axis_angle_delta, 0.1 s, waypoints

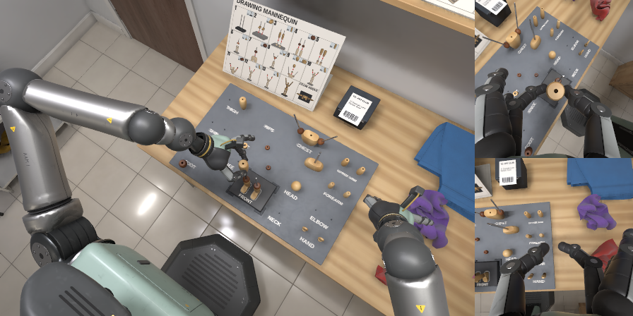R 586 -357 266, 51 1 -86, -1 -100 -1, 13, tips 0 -16 144, 23 102 129, 0 15 146, -23 99 132. L 481 16 270, 26 -51 -82, -87 -49 3, 22, tips 0 23 145, 23 -79 145, 0 -17 147, -23 -77 145. Base. Camera 304 -163 1049, 22 25 -94, 55 -83 -9

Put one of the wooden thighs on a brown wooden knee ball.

right position: 0.0 0.0 0.0; rotation: -0.15 -0.15 0.98 0.4; gripper: 1.4; thumb: 0.0 0.0 0.0; index: 0.0 0.0 0.0; middle: 0.0 0.0 0.0; ring: 0.0 0.3 -0.3
left position: 0.0 0.0 -2.7; rotation: -0.16 -0.92 0.36 0.1; gripper: 0.8; thumb: 0.0 -1.2 -0.4; index: 0.0 0.0 0.0; middle: 0.0 2.0 -0.8; ring: 0.0 0.0 0.0
base: 0.0 0.0 0.0
